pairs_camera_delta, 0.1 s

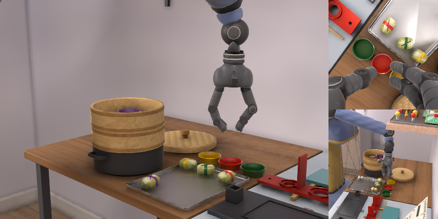R 195 42 1302, -1 97 22, -99 -4 14, 24, tips 0 -24 177, 15 22 178, -15 23 178. Base. Camera 471, -1 -98 -22

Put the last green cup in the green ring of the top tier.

position x=+44 y=+36 z=-4 rotation rx=-0.1 ry=-12.5 rz=-3.9 grip=+1 thumb thumb_x=+0 thumb_y=+0 thumb_z=+0 index index_x=+0 index_y=-1 index_z=+0 middle middle_x=+0 middle_y=+0 middle_z=+0 | base forward=+0 left=+0 turn_left=+0.0
